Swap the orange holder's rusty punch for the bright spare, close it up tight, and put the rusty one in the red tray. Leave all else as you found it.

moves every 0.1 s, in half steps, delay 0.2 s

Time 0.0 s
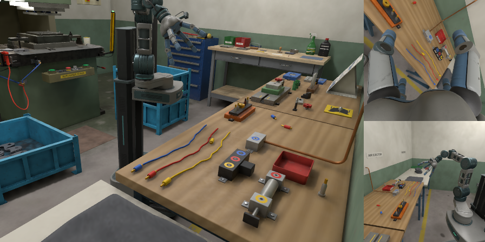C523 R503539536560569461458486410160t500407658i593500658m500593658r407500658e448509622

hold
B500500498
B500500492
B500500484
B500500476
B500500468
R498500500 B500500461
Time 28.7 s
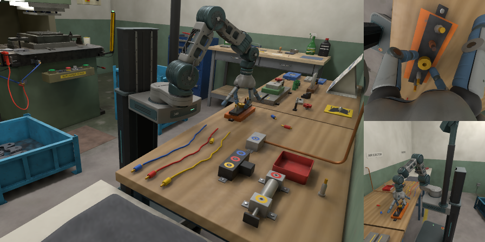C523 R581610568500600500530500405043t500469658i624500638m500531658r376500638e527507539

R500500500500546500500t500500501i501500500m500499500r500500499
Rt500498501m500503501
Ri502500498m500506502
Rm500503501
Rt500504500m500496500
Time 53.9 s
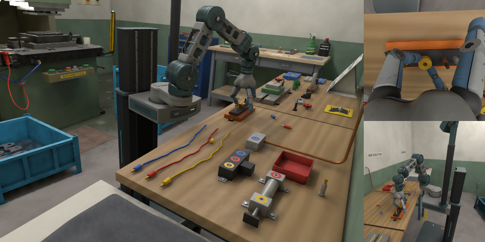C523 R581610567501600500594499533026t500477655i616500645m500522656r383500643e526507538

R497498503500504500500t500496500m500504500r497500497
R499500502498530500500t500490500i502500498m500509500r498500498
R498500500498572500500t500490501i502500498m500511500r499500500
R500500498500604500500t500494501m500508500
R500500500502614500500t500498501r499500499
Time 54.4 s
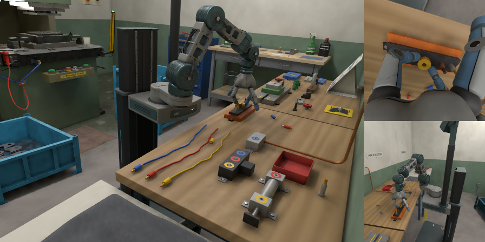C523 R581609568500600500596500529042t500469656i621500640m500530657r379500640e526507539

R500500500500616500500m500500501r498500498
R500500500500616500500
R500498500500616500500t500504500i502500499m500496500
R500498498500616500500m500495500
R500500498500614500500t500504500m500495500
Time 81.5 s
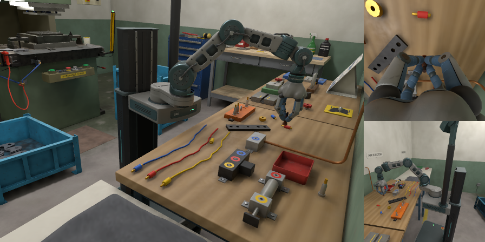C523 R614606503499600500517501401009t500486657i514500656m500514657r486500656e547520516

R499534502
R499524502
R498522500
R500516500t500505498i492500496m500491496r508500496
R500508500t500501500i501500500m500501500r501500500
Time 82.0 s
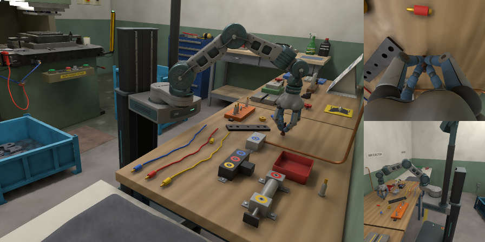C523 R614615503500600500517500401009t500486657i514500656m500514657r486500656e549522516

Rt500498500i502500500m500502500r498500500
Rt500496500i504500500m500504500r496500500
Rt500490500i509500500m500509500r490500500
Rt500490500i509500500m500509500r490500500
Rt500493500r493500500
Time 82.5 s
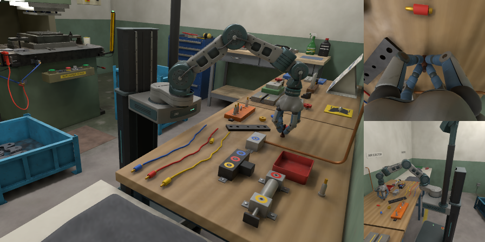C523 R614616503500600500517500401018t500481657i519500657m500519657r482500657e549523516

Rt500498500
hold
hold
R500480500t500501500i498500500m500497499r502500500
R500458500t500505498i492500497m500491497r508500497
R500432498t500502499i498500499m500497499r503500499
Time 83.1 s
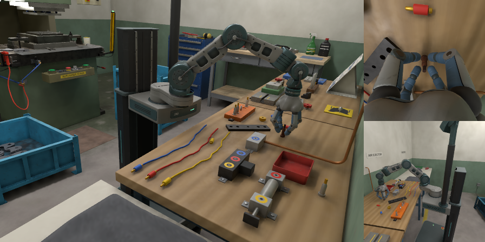C523 R614616503500600500517500401031t500475657i525500657m500525657r475500657e549522516

R499418494t500505498i492500497m500492497r508500497
R495424474495504497500t500498502i504500502m500505502r496500502
R491444449492510494500t500497502m500505502
R485472419487514491500
R484492399484518487500
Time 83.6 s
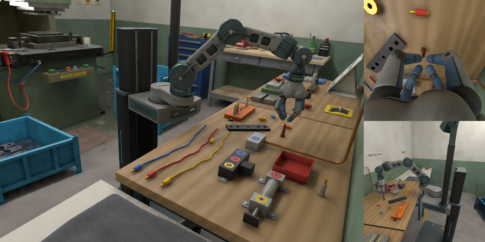C523 R614598500502600498515498401023t500478657i521500656m500520656r480500656e543517516

R483504393482520486500
R482506391482520486500
R480506391480520487500e478506471
R482506389480520487500
R482506391482520486500
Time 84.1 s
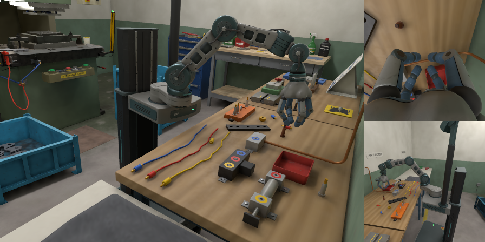C523 R610597473511598483497483401030t500475658i524500657m500524657r476500657e537516509

R483506393482520486500
R483506393481520484500
R482506391481520484500
R482506391482520486500
R485506394482520486500
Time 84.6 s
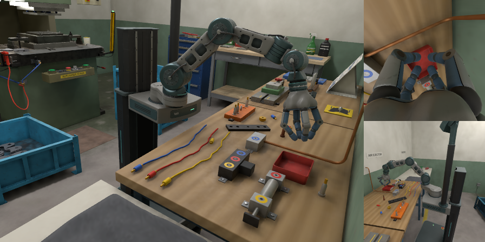C523 R605598444518592465476470408030t500475658i524500657m500524657r476500657e534519501

R486504405482518486500
R487504417484514487500
R490504437490510492500
R495502458492508494500
R499500480
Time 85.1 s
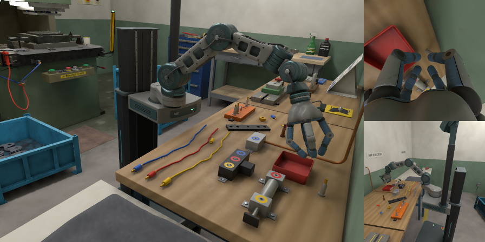C523 R601599419521584450459461418030t500475658i524500657m500524657r476500657e534524493

hold
hold
hold
hold
R507514488500500502500
R514530476502502501500
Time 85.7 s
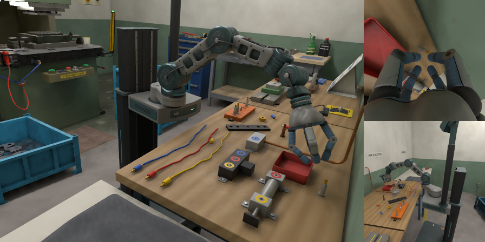C523 R600599415522582447456460420030t500475658i524500657m500524657r476500657e534524493

R520546464504502501500
R519550462504500501500
R514550467502500501500
R511548477
R508540483
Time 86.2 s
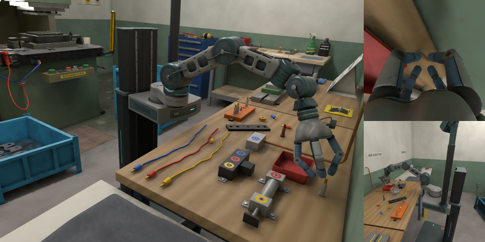C523 R605610407520584449456461419030t500475658i524500657m500524657r476500657e541536486

R505532486
R502520493
R501508498
R500500500
Rt500506500i495500500m500495500r505500500
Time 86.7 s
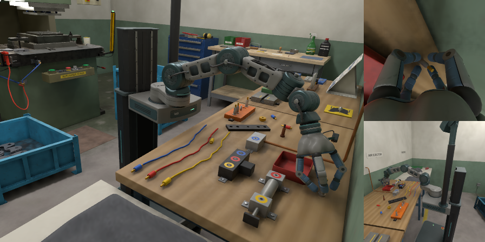C523 R606617404520584449456461419030t500475658i524500657m500524657r476500657e544541484

Rt500503500i498500500m500498500r502500500
Rt500505498i493500497m500492497r508500497
Rt500506500i496500500m500495500r505500500
Rt500504501
Rt500503501
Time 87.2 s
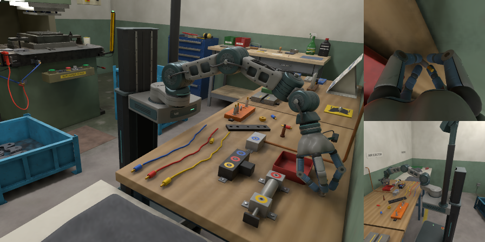C523 R606617404520584449456461419018t500481657i519500656m500518656r482500656e544541484

Rt500503500i497500501m500496501r503500501
Rt500501499i496500500m500501500r504500500
Rt500502499i499500499m500498499r501500499
Rt500506497i493500496m500491495r507500496
Rt500510495i487500492m500483491r514500492
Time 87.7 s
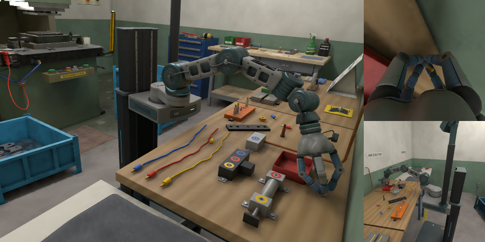C523 R606617404520584449456461419015t500484658i517500658m500518658r484500658e544541484

Rt500512494i484500491m500481490r517500490
Rm500483491r516500491
hold
R500498500
R500488500
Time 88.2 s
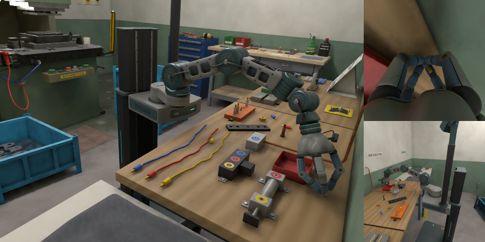C523 R606617404520584449456461419010t500486657i515500656m500515656r486500656e544541484

R500474500
R500462500
R500456500
R500462500
R500472500
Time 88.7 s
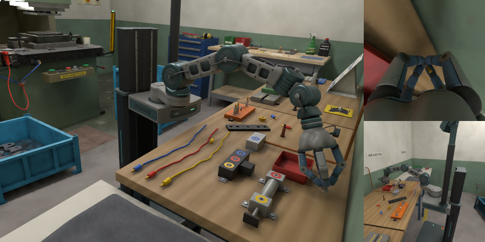C523 R606610404520584449456461419010t500486657i515500656m500515656r486500656e543538485

R500484498
hold
hold
hold
hold
R498494517
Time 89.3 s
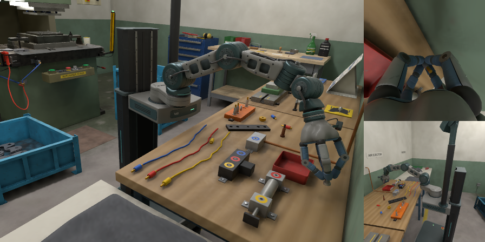C523 R606606404520584449456461419010t500486657i515500656m500515656r486500656e543537486

R495484538
R494470564e475454533
R492464581i487500493
R489460594
R489458600
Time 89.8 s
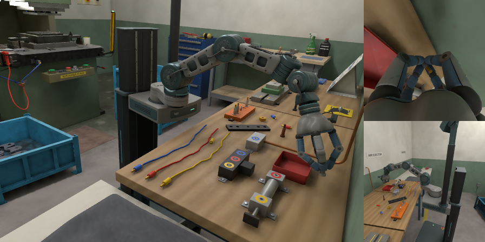C523 R605602415520584449456461419010t500486657i515500656m500515656r486500656e539528492

R490462604500496502500
R488468604501490504500
R488476604503480505500
R488484604504470507500
R488492598502464508500
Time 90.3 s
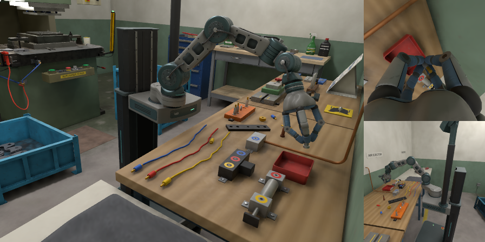C523 R602593442523584451463461416010t500486657i515500656m500515656r486500656e529514506

R489498592502462508500
R492500589502462510500
R492500589502462510500
R490500591502462508500
R490498589504462507500
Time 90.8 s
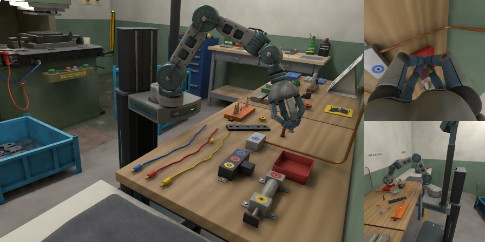C523 R600592467532586461495460409010t500486657i515500656m500515656r486500656e517507514

R489498587504462507500
R491500587502462510500
R491500587502462508500
R492500589502462508500
R489500587502462508500
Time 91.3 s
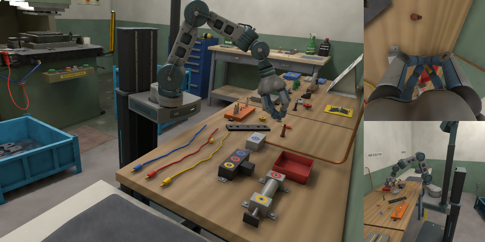C523 R597592490537589474529462412010t500486657i515500656m500515656r486500656e509503518

R492500589502462508500
R492498589502462508500
R491498587502464508500
R491500587502464508500
R491500587502462510500
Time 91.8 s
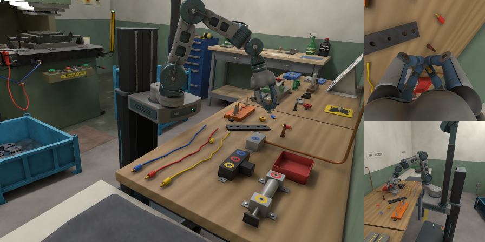C523 R595592514538592488559466427010t500486657i515500656m500515656r486500656e505502521

R491500587502462510500
R492498589502462508500
R492500589502462508500
R492500589502462508500
R491500587502462508500
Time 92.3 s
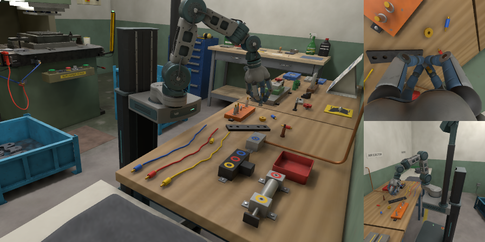C523 R593592538533595501583472451010t500486657i515500656m500515656r486500656e506501524

R491498587502462508500
R492498589504462507500
R492500589504462507500t500511494i488500494r516500491
R493500586502464508500
R492504583502464508500e533510523
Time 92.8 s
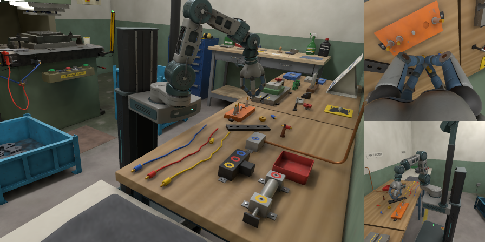C523 R590592561524596513596479482010t500486657i515500656m500515656r486500656e512502529

R494518572501468506500e533514523
R494538555501476504500
R496558534500486502500
R500566515
R498558500
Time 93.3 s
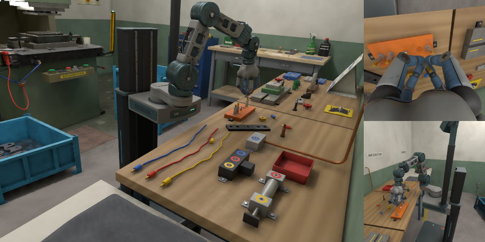C523 R589599578515597518598483506010t500487657i515500656m500515656r486500656e521505535

R500540498502500500500
R500520498
hold
hold
hold
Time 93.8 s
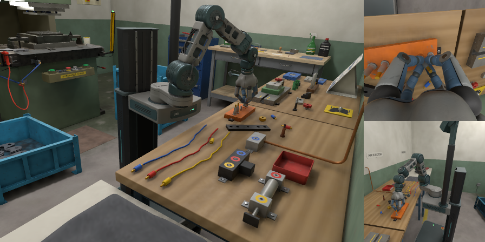C523 R589608578515597519598483507010t500487657i515500656m500515656r486500656e525507537

R500500500
R500502500
R498506500
R498508500
R498510499
R500510498
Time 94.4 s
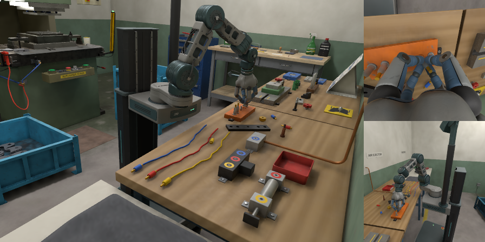C523 R588609578515597519598483507010t500487657i515500656m500515656r486500656e525507537

R500510500
R500508500
R500508500
R500508500
R500508500
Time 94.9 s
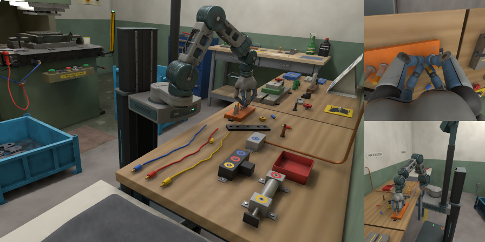C523 R588612578515597519598483507010t500487657i515500656m500515656r486500656e526507538

R500498500
hold
hold
R500500500
hold
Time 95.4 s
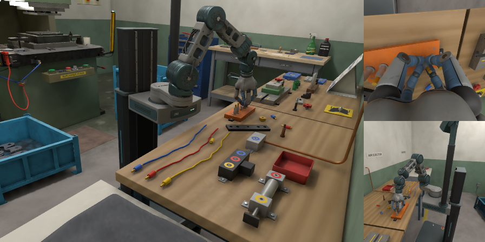C523 R589612578515597519598483507009t500487656i515500656m500515656r486500656e527507538

hold
R500500500
R500502502502500500500
R500502500507500494500
R497502497513500488500
R495504495517500485500m499483491
R495504495515500488500
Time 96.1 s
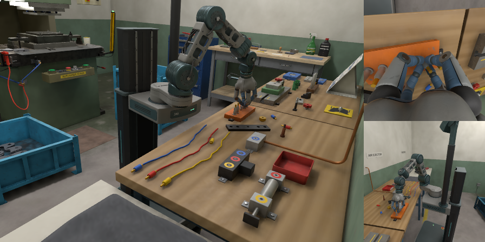C523 R588613578519595523598479506009t500487656i515500656m500515656r486500656e525507536

R497504497510500491500
R499504496
hold
hold
R500500500500500500500
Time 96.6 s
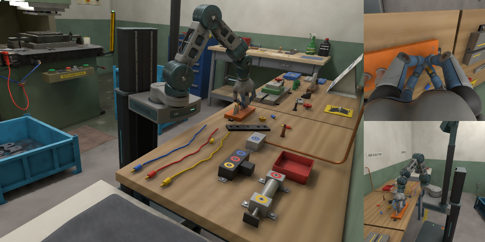C523 R588613577525592530596472504009t500487656i515500656m500515657r486500656e522507533

hold
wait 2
Rt500509496i490500496m500485492r514500493
Rt500504498i496500498m500494497r506500497
Rt500499500i501500500m500501500r499500500
Rt500497500i503500500m500503500r497500500
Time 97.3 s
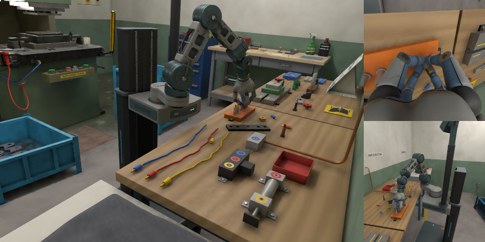C523 R588613577525592530596472504010t500486657i515500656m500515657r486500656e522507533

Rt500495500i504500500m500504500r495500500
Rt500492500i507500500m500506500r493500500
Ri505500501r494500501
Ri503500501
hold
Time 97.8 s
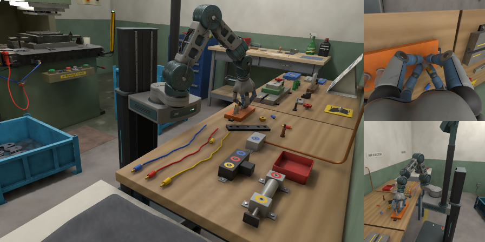C523 R588613577525592530596472504022t500479657i521500656m500521657r480500656e522507533

R500486500
R500468498
R500442498
R500422498499500502500t500496500i505500500m500505500r495500500
R499422490t500484500i517500500m500517500r483500500
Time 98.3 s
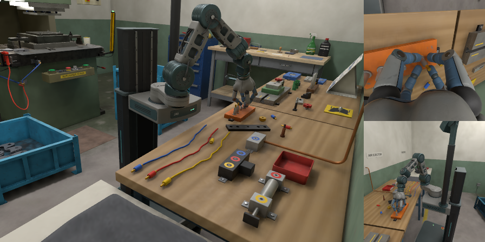C523 R588608577525592530596472504027t500477657i523500657m500523657r478500657e518505532

R495436474t500473500i528500500m500528500r472500500
R491462442
R488484414t500486500
R487498408502510501500
R487502417503522503500m500502500
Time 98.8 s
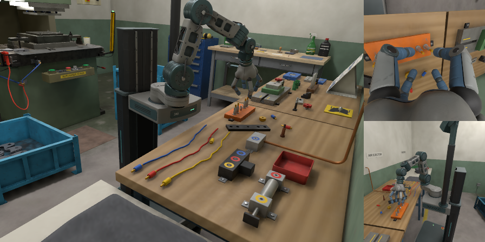C523 R586593569525592530596473504078t500451657i548500658m500548657r452500657e509502525

R489504435502530508500
R493504450501534510500
R496504462502538508500
R496504468502538508500
R494504470502538508500
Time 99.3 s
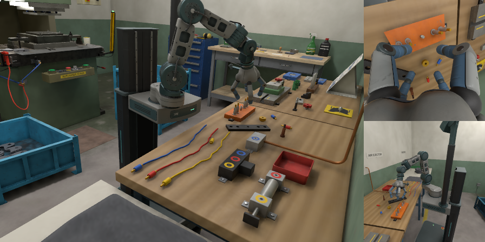C523 R584593550526593526596478481084t500448657i551500657m500551657r449500657e503501522

R497504474502538508500
R496502476502538508500
R496502478502538510500
R496504478502538508500
R497504480502536508500
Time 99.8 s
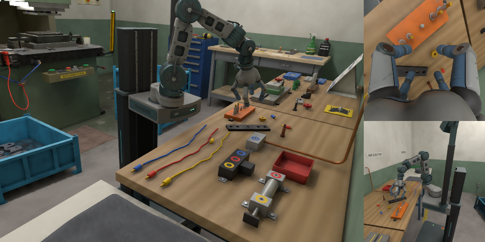C523 R583594543528594519585485449084t500448657i551500657m500551657r449500657e501501521

R497504482502536508500
R499502482502538508500
R499502482502538508500
R497502482502538508500
R498504484502536510500
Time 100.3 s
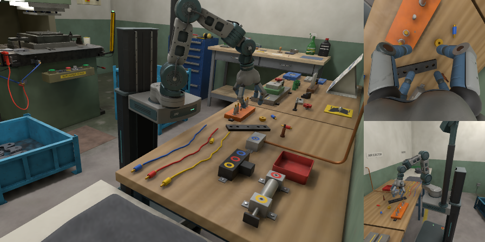C523 R582595538526596512563492423084t500448657i551500657m500551657r449500657e501501522

R498504484502536510500
R498504486502536508500
R496504485502538508500
R498504484502538508500
R498504484502538508500
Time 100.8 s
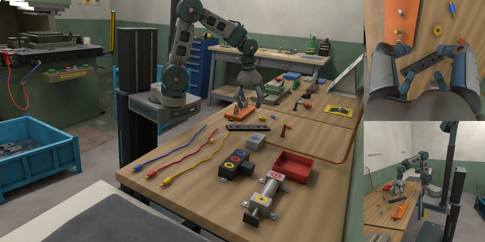C523 R581596533521598506534498406084t500448657i551500657m500551657r449500657e503501522

R498502484502536508500
R498502484502536508500
R500504485502538508500
R500504485502538508500
R498504484502538510500
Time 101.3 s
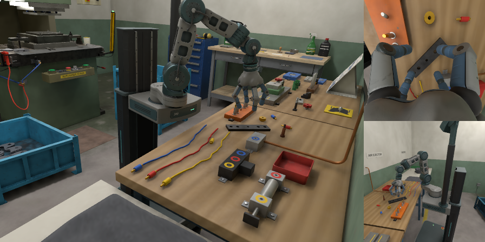C523 R581597529515599502501502400084t500448657i551500657m500551657r449500657e506501523

R498502484502536510500
R498502484502536508500
R498504484502538508500
R498504484502538508500e513508493
R500504484502536508500
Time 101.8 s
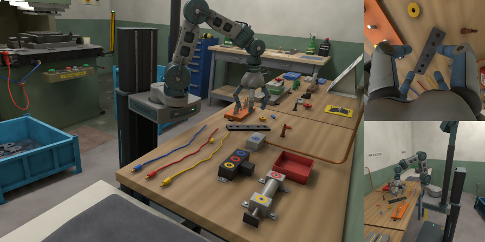C523 R580598525508600500467503406084t500448657i551500657m500551657r449500657e510502522

R498502484502534508500
R499502488501530506500
R500504492501522504500
R498502492501516504500
hold
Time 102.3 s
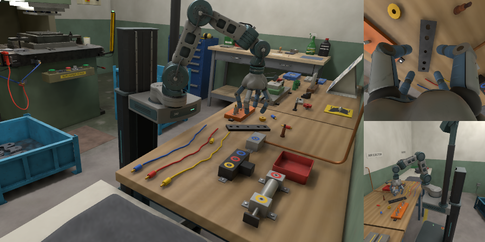C523 R580599521502600500440501420084t500448657i551500657m500551657r449500657e513503521

hold
hold
R500518500
R500540500
R500564500
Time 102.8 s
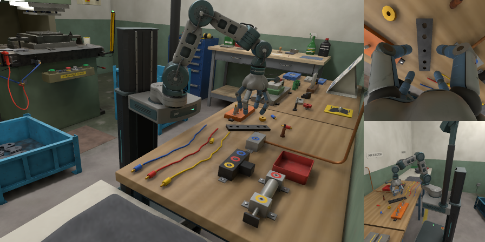C523 R579599520500600501436501424084t500448657i551500657m500551657r449500657e514504521

R500576500
R500570500
R500556500
R500540500498500499500
R500528500
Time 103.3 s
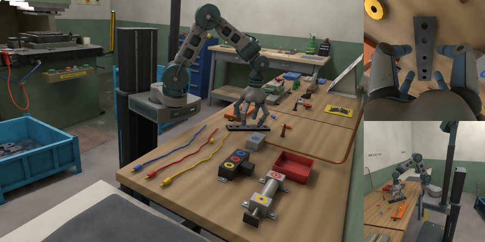C523 R580616521500600501436500423084t500448657i551500657m500551657r449500657e523507521

R500514500
hold
hold
Rt500506500i495500500m500494500r506500500
Rt500510500m500490500r510500500
